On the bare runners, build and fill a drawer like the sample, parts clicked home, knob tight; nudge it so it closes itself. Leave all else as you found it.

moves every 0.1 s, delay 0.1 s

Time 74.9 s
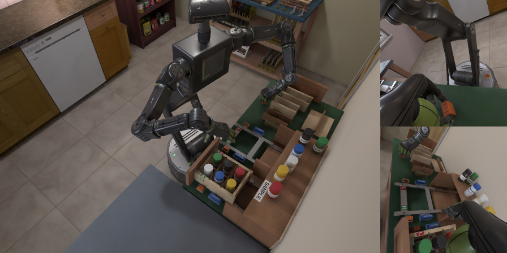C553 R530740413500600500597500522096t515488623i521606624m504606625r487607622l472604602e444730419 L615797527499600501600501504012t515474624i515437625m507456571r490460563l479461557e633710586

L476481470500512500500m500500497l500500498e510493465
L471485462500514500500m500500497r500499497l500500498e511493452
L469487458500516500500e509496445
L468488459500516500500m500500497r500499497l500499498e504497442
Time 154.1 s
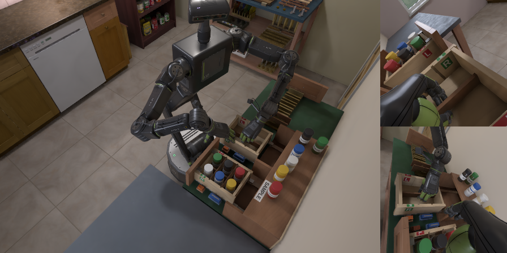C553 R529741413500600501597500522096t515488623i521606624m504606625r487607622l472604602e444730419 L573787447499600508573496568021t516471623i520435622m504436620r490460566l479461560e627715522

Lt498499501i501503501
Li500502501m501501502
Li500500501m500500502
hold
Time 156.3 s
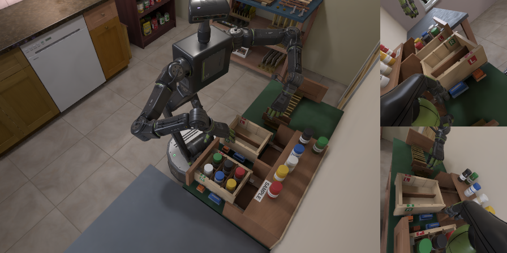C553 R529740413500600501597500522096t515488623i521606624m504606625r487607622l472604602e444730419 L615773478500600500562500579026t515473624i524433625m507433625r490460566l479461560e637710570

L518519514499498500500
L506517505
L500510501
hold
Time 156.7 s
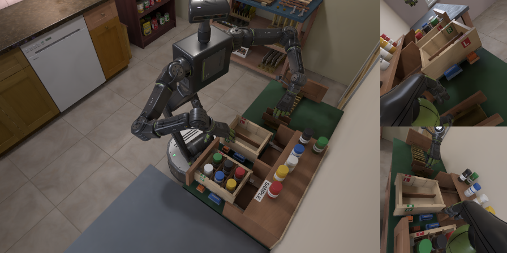C553 R530740413500600500597500522096t515488623i521606624m504606625r487607622l472604602e444730419 L622781483499600499560501580026t515473624i524433625m507433625r490460566l479461560e636713573

hold
hold
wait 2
L499499500
hold
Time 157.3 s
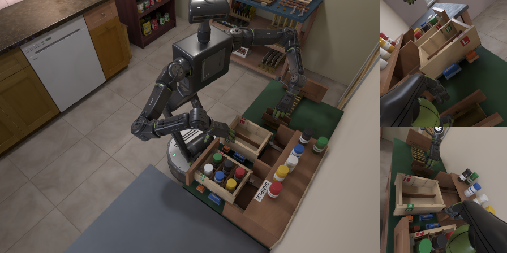C553 R529740413500600500597500522096t515488623i521606624m504606625r487607622l472604602e444730419 L622781483500600499559501580026t515473624i524433625m507433625r490460566l479461560e636713573

L499499500
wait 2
L499499501
L499502501
L498506501
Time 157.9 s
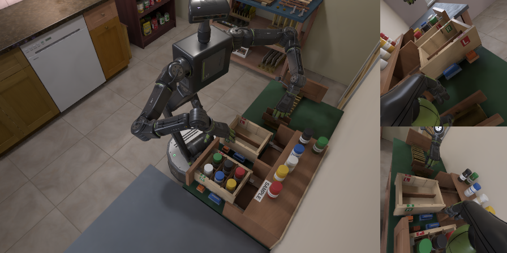C553 R529740413500600501597500522096t515488623i521606624m504606625r487607622l472604602e444730419 L622781482500600499559501580026t515473624i524433625m507433625r490460566l479461560e636713573

L498510501
L498513501
L499514501500501500500e500504496
L499511501e500503497
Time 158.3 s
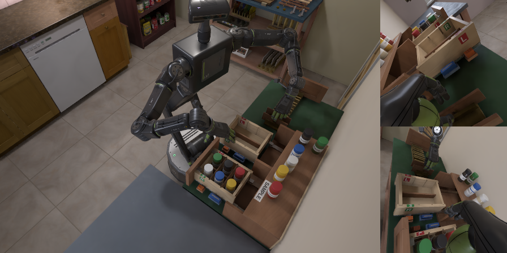C553 R529740413500600501597500522096t515488623i521606624m504606625r487607622l472604602e444730419 L621786482500600500560500580026t515473624i524433625m507433625r490460566l479461560e636715572

L499507501e500502498
Le500502499
hold
hold
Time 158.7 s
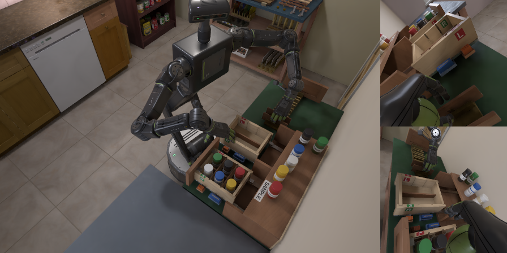C553 R529741413500600501597500522096t515488623i521606624m504606625r487607622l472604602e444730419 L621789482500600500560501580026t515473624i524433625m507433625r490460566l479461560e636716571

Lt501490500i498504500m498506500
Lt501486498i498509497m498509496
Lt502485498i498509497m498509496
Lt502484496i499509497m499509495
Lt502487497i499507499m500508497
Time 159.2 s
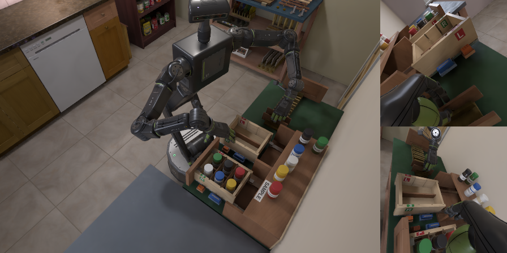C553 R529740413500600500597500522096t515488623i521606624m504606625r487607622l472604602e444730419 L621789482500600500560501580004t516460623i522441623m504441622r490460566l479461560e636716571

Lt502484495i499506499m500508496
Lt502482493i499507498m501509495
Lt502480491i499508497
hold
Lt502481492
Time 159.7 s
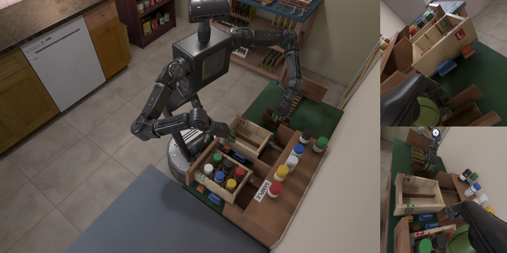C553 R530740413500600500597500522096t515488623i521606624m504606625r487607622l472604602e444730419 L621789482500600500560501580001t517458623i521442623m505442622r490460566l479461560e636716571

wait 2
L500491500
L499482500500499500500
L498470499500497500500
L495463496500495500500e501483502
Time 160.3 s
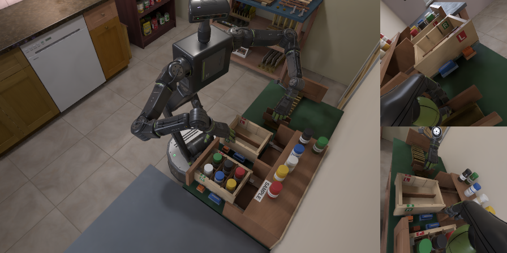C553 R530741413500600501597500522096t515488623i521606624m504606625r487607622l472604602e444730419 L621784482500600500560500580001t517458623i521442623m505442621r490460566l479461560e636713572

L489464490500490500500
L483469485501484501500
L480471482501481501500
L480472481501481501500
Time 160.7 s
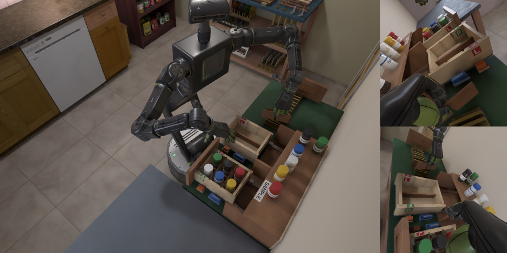C553 R529740413500600500597500522096t515488623i521606624m504606625r487607622l472604602e444730419 L616770477499600500545500590000t517458623i521442624m505444621r490460566l479461560e637706571

L479473482501481501500
L480474482500481501500
L480476482500481501500
L480479483501480502500e498482475
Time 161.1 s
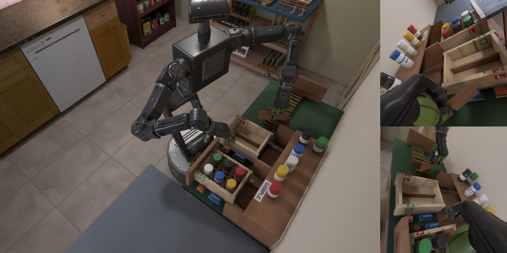C553 R529741413500600501597500522096t515488623i521606624m504606625r487607622l472604602e444730419 L607759469498600501519499598000t517458623i521442624m505444621r490460566l479461560e637699563

L480482483501480502500
L480485482501481501500
L480489482501481501500
L479492483500481501500
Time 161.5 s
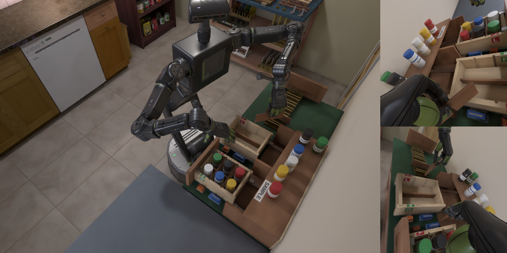C553 R529741413500600500597500522096t515488623i521606624m504606625r487607622l472604602e444730419 L599752461496600502490498600000t517458623i521442624m505444621r490460566l479461560e635692550

L480495483500481501500
L480497483501481501500
L480500483501481501500e485492460
L480503483501480501500e483493460
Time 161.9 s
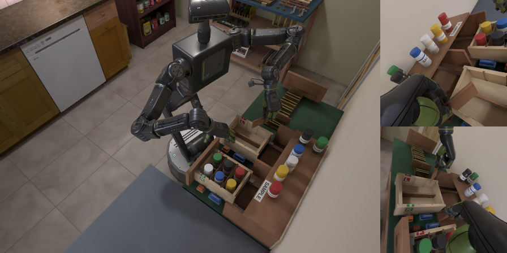C553 R529741413500600500597500522096t515488623i521606624m504606625r487607622l472604602e444730419 L590751453494600502463496593000t517458623i521442624m505444621r490460566l479461560e631689534

L480504483501480501500e481497460
L481505483501481501500e480500462
L482507484500482501500e479502465
L483510487500484501500e480505469
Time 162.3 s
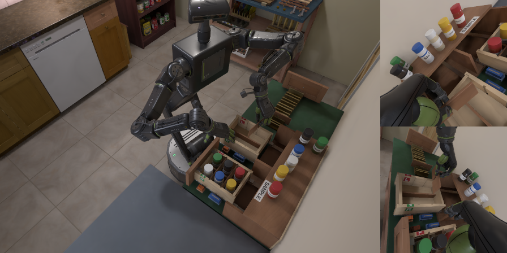C553 R529741413500600501597500522096t515488623i521606624m504606625r487607622l472604602e444730419 L582753445492600501438494579000t517458623i521442624m505444621r490460566l479461560e622688518

L489514493500490501500e487509479
L496516498e495509490
L501510501
L501503502
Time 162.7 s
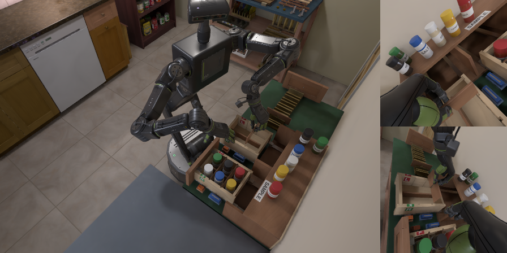C553 R529741413500600501597500522096t515488623i521606624m504606625r487607622l472604602e444730419 L578759442491600500429493570000t517458623i521442624m505444621r490460566l479461560e619691512

hold
hold
L500502502500501498500
L501505502500502497500
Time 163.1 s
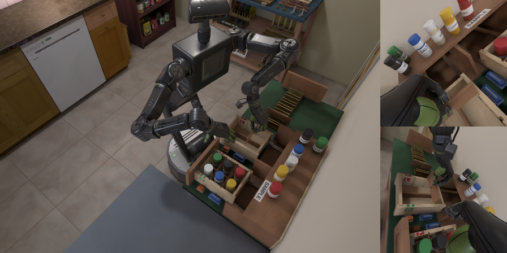C553 R529741413500600501597500522096t515488623i521606624m504606625r487607622l472604602e444730419 L578760442491600500429493571000t517458623i521442624m505444621r490460566l479461560e619691512

L500506502
L500506502
L500506502
L500505501
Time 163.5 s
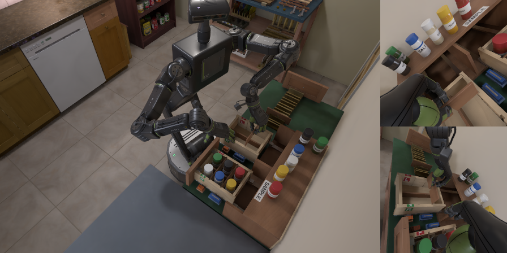C553 R529741413500600501597500522096t515488623i521606624m504606625r487607622l472604602e444730419 L578763442493600501431495572000t517458623i521442624m505444621r490460566l479461560e619693511

L499503500
L499502500
L499503501
L500504502499500501500
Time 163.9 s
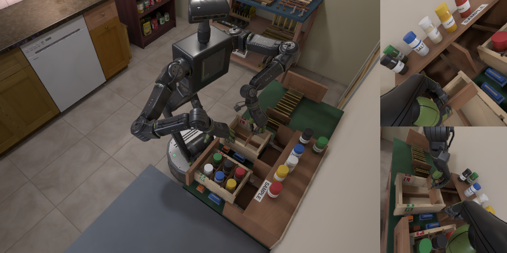C553 R529741413500600501597500522096t515488623i521606624m504606625r487607622l472604602e444730419 L578765442493600501431495572000t517458623i521442624m505444621r490460566l479461560e618694510

L501503502497500501500
L502502503497500502500
L502502504498500502500
L502501503
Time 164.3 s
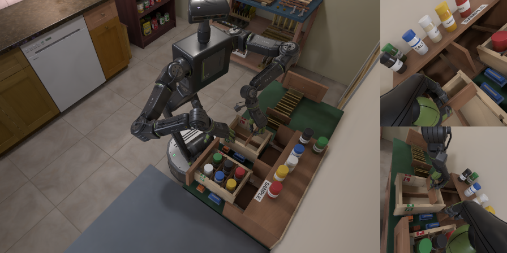C553 R529741413500600501597500522096t515488623i521606624m504606625r487607622l472604602e444730419 L578767442491600498431495572000t517458623i521442624m505444621r490460566l479461560e620696512

L501500502499500500500
hold
hold
L500499502
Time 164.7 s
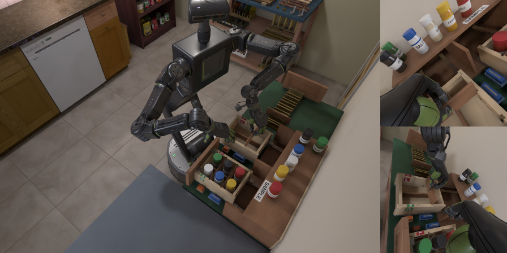C553 R529741413500600501597500522096t515488623i521606624m504606625r487607622l472604602e444730419 L579767442491600497431496572000t517458623i521442624m505444621r490460566l479461560e620696513

hold
hold
L500499503
hold
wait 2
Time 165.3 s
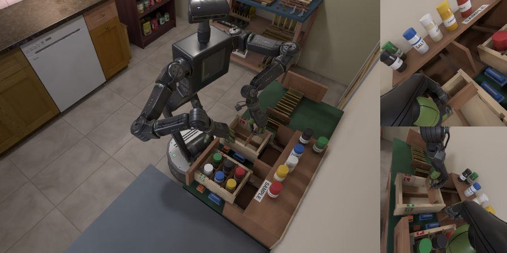C553 R529741413500600501597500522096t515488623i521606624m504606625r487607622l472604602e444730419 L579767443491600497431496572000t517458623i521442624m505444621r490460566l479461560e621696513

L501506501
L501514501
L500519501
L500521500e497512495
